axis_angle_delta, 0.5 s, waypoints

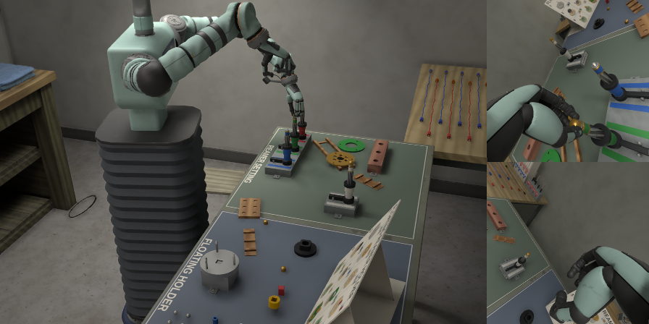R 456 -334 1392, 0 0 -100, 100 0 0, 14, tips 14 21 91, 14 58 92, 5 36 62. L 503 111 1078, -1 2 -100, -63 77 2, 6, tips 13 -29 104, 20 -49 106, 4 -46 105. Base. Camera 509 -1816 1952, -9 87 -49, 100 9 -3

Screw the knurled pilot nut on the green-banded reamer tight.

right position: 0.0 0.1 0.0; gripper: 1.4; thumb: 0.0 -0.1 0.0; index: 0.0 0.0 0.0; middle: 0.0 0.0 0.0
left position: 0.2 0.0 0.1; rotation: -0.02 0.01 -1.00 60.2; gripper: 0.0; thumb: 0.1 -1.2 -0.5; index: -0.2 0.8 -0.3; middle: 0.0 0.4 -0.2
base: 0.0 0.0 0.0
